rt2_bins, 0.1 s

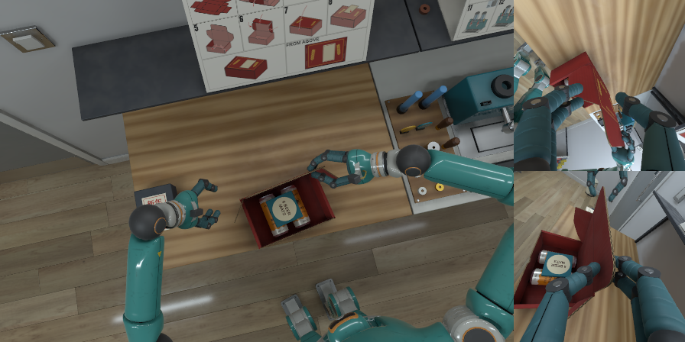R 557 -91 282, 34 78 -53, 87 -4 49, 4, tips 0 -7 146, 12 16 147, -12 11 147. L 599 187 267, 5 -51 -86, 84 -44 31, 46, tips 0 32 145, 12 -31 146, -12 -31 147. Base. Camera 470 116 1193, 16 -7 -98, -41 -91 0

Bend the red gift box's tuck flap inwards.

0 126 128 127 127 114 128 255 128 131 126 128 126 127 128 126 127 128 128 128 128 128 128 161 128 128 128 128 128 128 128 128 128 128 128 128
